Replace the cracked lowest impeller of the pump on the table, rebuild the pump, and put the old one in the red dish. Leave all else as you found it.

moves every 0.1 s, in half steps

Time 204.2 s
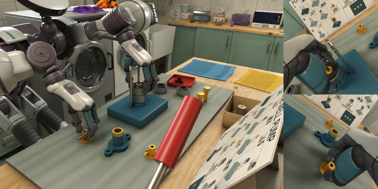C526 R456606403503600498582497443024t521536653i534580655m509580655e327569371 L499586447501600500419501558050t522477653i533406655m509407654e507539575

Rt500499500
Ri500499500
Rt500501500
hold
Rt500504500i500496500m500496500 Lt500487498i499507499m500506499
R501502497t500506500i500494500m500495500 Lt500501500i500501500m500501500
R503502497i500494500m500495500 Li500499500m500499500
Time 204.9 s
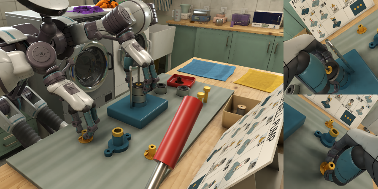C526 R456606403502600498582497443018t521539653i534577655m509577655e327569371 L499586447501600500419501558051t522478653i533406655m509407655e507539575

Rt500505500i500493500m500500499
Rt500505500i500499500m500501500 L500490500t500499500i500499500m500499500
Rt501509497i499495498m500496498 L502464499t500501500i500499500m500499500
Rt502516494i498492496m499491497 L502432499t500504500i500495500m500495500
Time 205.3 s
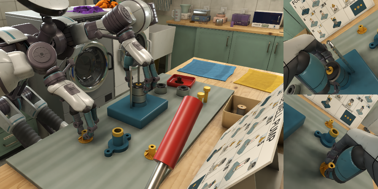C526 R456606403502600498582497443011t521543654i534573655m509576654e328569371 L499583447500600500419500558055t522480653i533404655m509406655e507538575

L500410500t500509500i500491500m500492500e485452500
Rt502516495i498491497m500492497 L500398500t500510500i500489500m500490500e480444496
L498396501i500494500e480446494
R500488500t502517494m500492497 L503404503t500503500i500498500e483458497
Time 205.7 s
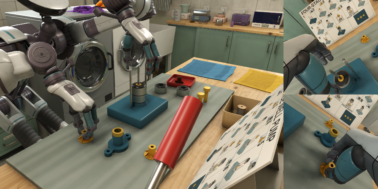C526 R456606403502600498582497443009t522544653i533572654m509574654e327569371 L499564447500600500419500558074t522489653i533394655m509396655e503529574

R500464500 L513414509e485462505
R501446502 L531436523
R501444502t501518494i498490496m499491496 L547462540
R501458502t502520493i498489496m499490496 L565488554
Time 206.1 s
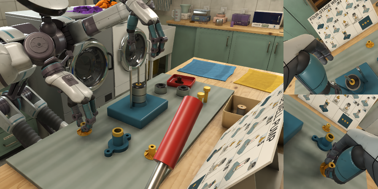C526 R456598403503600498582497443009t522544652i534572655m509574654e329567371 L504550451500600500419500558075t522490653i533394655m509395655e502524578

R503478501t502522491i498488495m499489495 L578510563
Rt502522492 L583528565e515534570
R500500500 L581544566e513536571
L574558561e512542569
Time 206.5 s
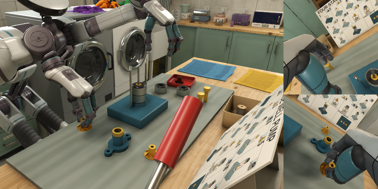C526 R456595403502600498582497443008t522545652i534572654m508574654e330567371 L520555464500600500419500558075t522490653i533394655m509395655e505530591

L565572556e512550560
L560582549e512556559
L559590548e509554553
L557590547
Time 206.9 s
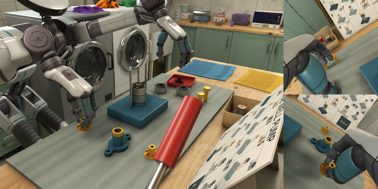C526 R456595403503600498582497443008t522545652i534572654m508574654e330567371 L533571474500600500419500558075t522490653i533394655m509395655e507541603

L557590547
L554588546
L553584544e500544542
L544572537
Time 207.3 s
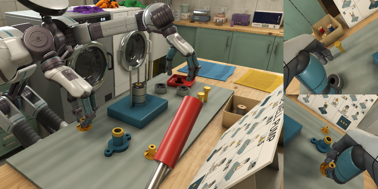C526 R456595403502600498582497443008t522545652i534572654m508574654e330567371 L544589484500600500419500558075t522490653i533394655m509395655e508552612

L533554529
L519536518
L510514508
hold
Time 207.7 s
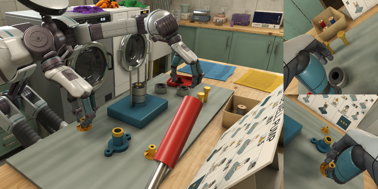C526 R456595403502600498582497443008t522545652i534572654m508574654e330567371 L549597488500600500419500558075t522490653i533394655m509395655e507556617

hold
hold
hold
R511480510e522504494 L501514502t500497500i500503500m500504500
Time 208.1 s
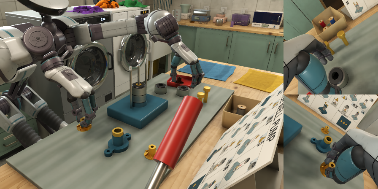C526 R456595403502600498582497443008t522545652i534572654m508574654e330567371 L549597488500600500419500558075t522490653i533394655m509395655e507556617

R521456521 L502526504t500495500i500504500m500505500
R534432535 L502540504i500504500m500505500
R542416542497500499500 L503536501t500496500i500504500m500504500
R544412548t501522492i498489496m500489495 L501536502t500496500i500504500
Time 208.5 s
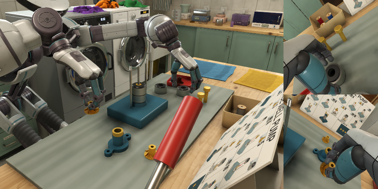C526 R463581410503600497582496443008t522545652i534572654m508574654e342564369 L549604488500600500419500558065t522485653i533399655m509401655e508560617

R544408548497500499500e592452499 L500528500t500495500m500503500
R544408548e590446505 L498516501t499500500i500501500m500501500
R546408547497500499500e590446509 Lt500499500i500502500m500501500
R548414553e593446515 Li500501500m500499500
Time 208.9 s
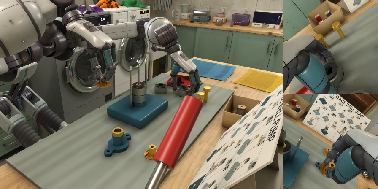C526 R472563420504600496582495443008t521545652i534571654m508574654e361554370 L549607488500600500419500558060t521483654i533401655m509402655e508562617

R553422557e599444523
R561438565497500499500e601446528
R570456571e603452532
R573476577497500499500e600458535
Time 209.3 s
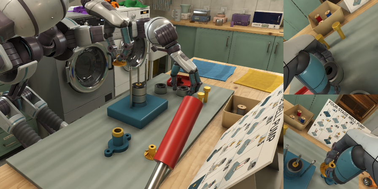C526 R485551433504600495582494443008t521545652i534571654m508574654e381543375 L549607488500600500419500558060t522482653i533402655m509401655e508562617

R573490577e595464538
R561500565
R549502550499500498500
R533508533
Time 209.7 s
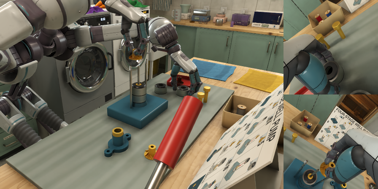C526 R496551446504600494582494443008t521545652i534571654m508574654e397537382 L549607488500600500419500558060t522482653i533402655m509401655e508562618

R521514521
R509512511
hold
hold
hold
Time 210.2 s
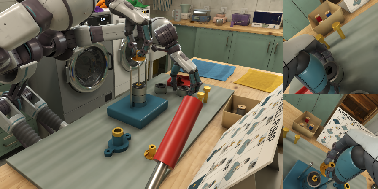C526 R498553448504600494582493443008t521545652i534571654m508574654e401537383 L549607488500600500419500558060t522482653i533402655m509401655e508562618

hold
R499508498497500499500 L502502499t500498500i500502500m500502500
R497518499 Lt500495500i500505500m500505500
R498524501 Li500505500m500505500
R500524500 Lt500501500i500505500m500505500
